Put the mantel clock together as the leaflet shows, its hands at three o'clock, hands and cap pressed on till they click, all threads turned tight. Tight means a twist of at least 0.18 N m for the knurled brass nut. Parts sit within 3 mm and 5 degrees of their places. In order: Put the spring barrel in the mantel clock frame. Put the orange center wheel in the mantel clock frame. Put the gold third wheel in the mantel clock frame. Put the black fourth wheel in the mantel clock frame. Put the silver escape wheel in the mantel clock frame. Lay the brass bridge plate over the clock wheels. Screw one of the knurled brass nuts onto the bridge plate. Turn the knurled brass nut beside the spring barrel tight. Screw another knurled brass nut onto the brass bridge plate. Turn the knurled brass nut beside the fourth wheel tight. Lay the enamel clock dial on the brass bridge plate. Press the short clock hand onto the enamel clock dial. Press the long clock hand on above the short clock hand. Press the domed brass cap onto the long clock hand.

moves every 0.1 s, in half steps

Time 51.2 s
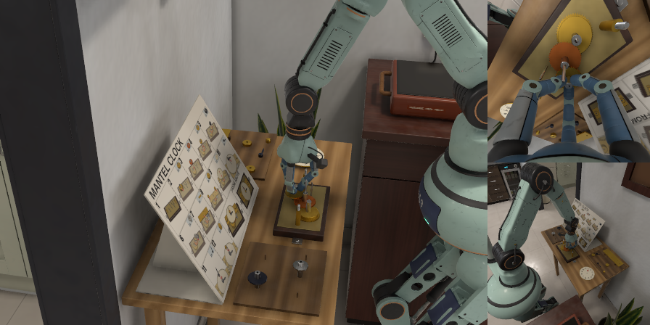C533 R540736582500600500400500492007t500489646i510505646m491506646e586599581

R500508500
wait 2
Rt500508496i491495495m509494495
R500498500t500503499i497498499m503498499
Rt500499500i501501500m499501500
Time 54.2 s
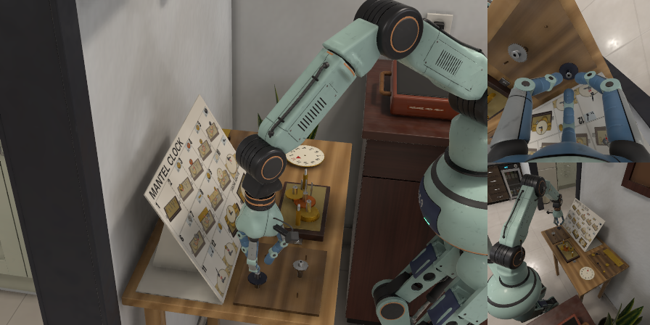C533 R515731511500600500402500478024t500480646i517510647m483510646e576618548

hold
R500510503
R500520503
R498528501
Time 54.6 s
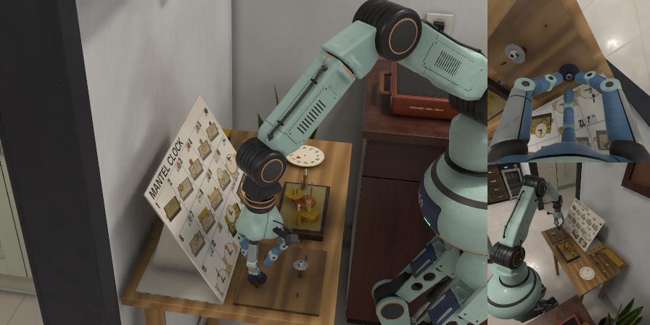C533 R515734511500600500402500478024t500480646i517510647m483510646e575619547

R498530501t500504500i496497500m504498500
R498526501
R500520500t500504500i496498500m504498500
R500512500t500504500i495498500m504498500
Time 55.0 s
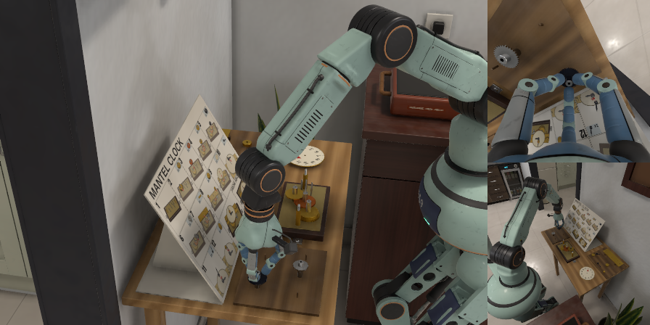C533 R515739511500600500402500478015t500484646i513508647m487508646e573622547

Rt500504500i495498500m504498500
Rt500504500i496497500m504498500
Rt500504500i495497500m504497500
Rt500502499i496498498m503498498
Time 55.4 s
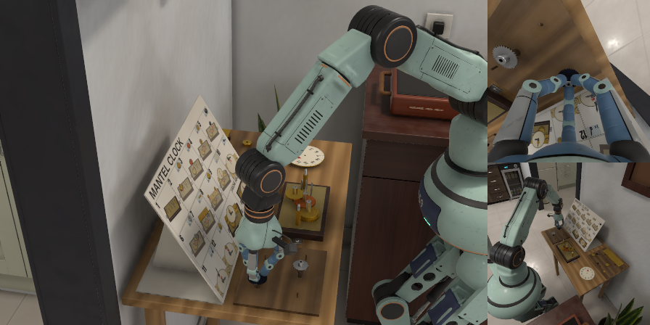C533 R515739511500600500402500478009t500487647i510506648m489506647e573622547

Rt500505497i491495494m508495495
Rt500509495i487492491m513493492
Rt500510494i487492491m513493492
R500498500
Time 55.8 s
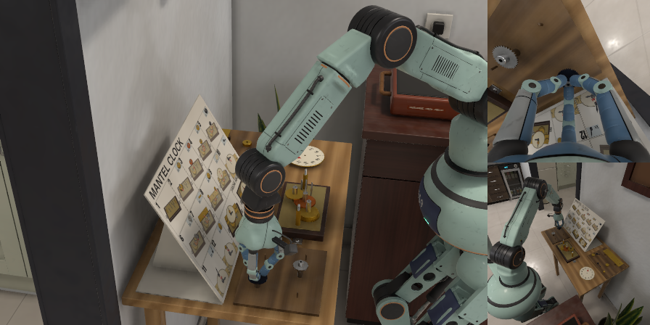C533 R515739511500600500402500478007t500488646i509505646m490506646e573622546

R500486500
R500470500
R500450500i487494493
R501434502
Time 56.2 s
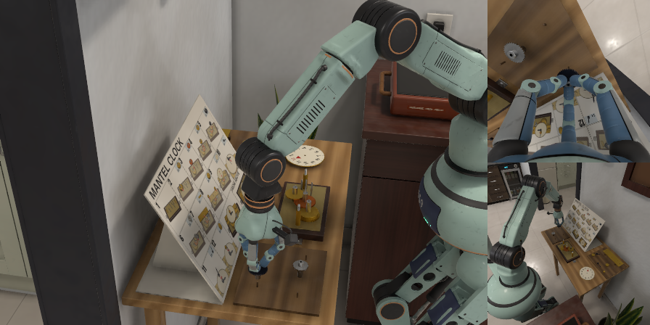C533 R515731511500600500402500478007t500488646i509505646m490506646e575619548

R505416512
R511408528
R522422553500498500500
R530446577
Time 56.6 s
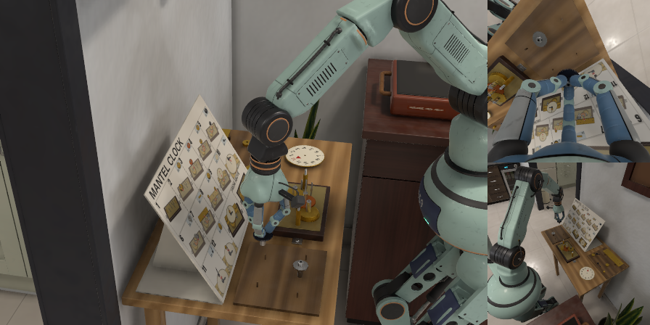C533 R518714520499600500403499477007t500488645i509505646m490506646e583607554

R534474592502496499500
R537492598
R538500599502498499500
R538500599500496500500
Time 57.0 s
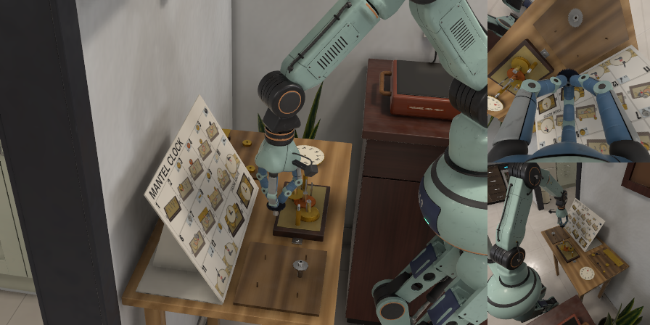C533 R526712541499600500403499475007t500488645i509505646m490506646e590598565

R538500599
R539500601502498499500
R538500599502498499500
R538500599502496499500
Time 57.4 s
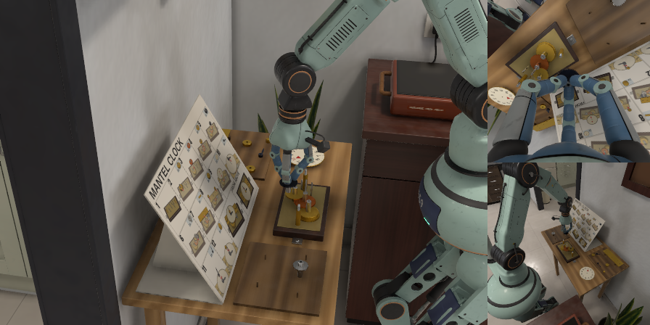C533 R535712563500600499404499472007t500488645i509505646m490506646e598592574

R538500602
R538502599502496499500
R536506591
R531512579503498500500t500509496i487493492m512492493
